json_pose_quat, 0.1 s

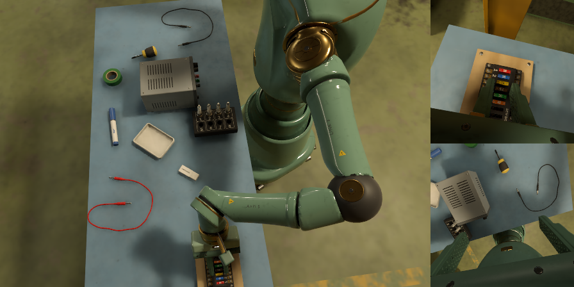R 410 -37 1192, 0 0 -100, 0 -100 0, 110. L 293 662 911, -7 59 -80, 99 10 -1, 25. Base. Camera 299 686 1759, -1 -40 -92, -100 2 0
{"right": {"position": [0.410, -0.037, 1.192], "rotation": [0.000, 1.000, -0.001, 0.000], "gripper": 0.110}, "left": {"position": [0.293, 0.662, 0.911], "rotation": [0.236, -0.637, -0.704, -0.207], "gripper": 0.025}, "base": [0.000, 0.000, 0.000]}

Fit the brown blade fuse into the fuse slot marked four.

{"left": {"position": [0.293, 0.666, 0.922], "gripper": 0.000}}
